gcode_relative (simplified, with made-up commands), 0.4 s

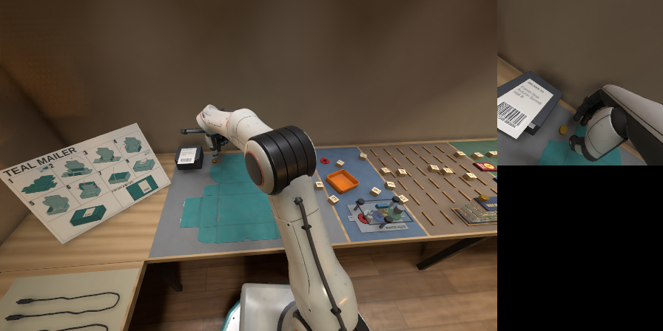R 734 348 837, 0 0 -100, 99 10 0, 32, tips 21 40 176, 33 93 178, 9 93 178, -14 57 94, -30 56 85. Base. Camera 24 160 1433, 72 2 -69, 3 -100 0

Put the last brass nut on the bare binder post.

G91 G1 X3.4 Y15.4 Z-24.1
